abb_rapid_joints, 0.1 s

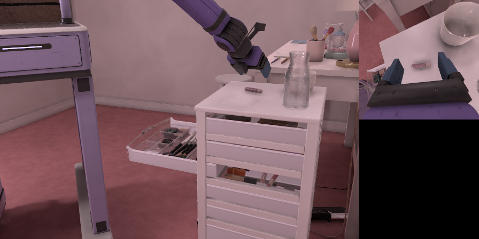R joints -54 84 29 55 -139 -26 -102, 469 780 311, -38 67 -64, 87 49 0, 79. Camera 1371 211 504, -89 31 -32, 33 94 -3
MoveAbsJ [-54.1,84.1,29.4,54.8,-139.4,-25.6,-102.5], vmax, fine, tool0;
g_MoveTo 78.9;

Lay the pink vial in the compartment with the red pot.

MoveAbsJ [-54.8,85.1,29.2,53.4,-139.2,-25.3,-102.2], vmax, fine, tool0;
g_MoveTo 74.9;
